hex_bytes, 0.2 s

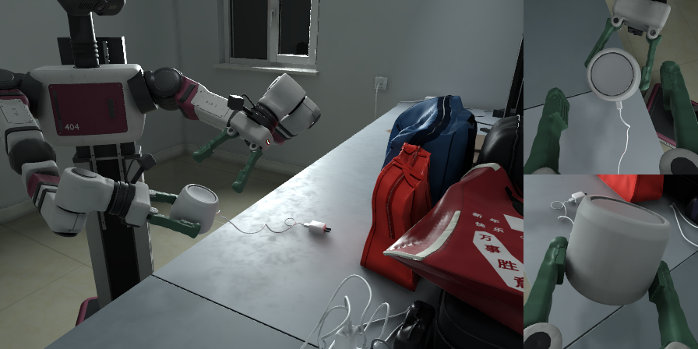R -146 371 719, 85 42 33, 30 14 -94, 86. L -85 282 740, -63 65 -42, -74 -33 59, 99. Camera 1291, 0 36 93, 100 -1 0

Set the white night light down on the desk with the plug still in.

8008008018008008003A67D67FA8957F67F17EE016
